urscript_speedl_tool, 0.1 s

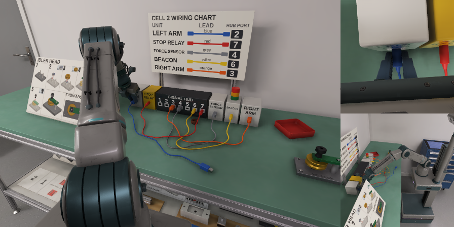R -204 421 974, 18 88 44, 92 1 -38, 16. Base. Camera 468, -1 46 89, 100 2 0

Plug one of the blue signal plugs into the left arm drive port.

speedl(in_tool([-0.004, -0.001, 0.001, 0.03, 0.01, -0.01]), a=5)
rq_move(188)
set_base([0.000, 0.000, 0.00])
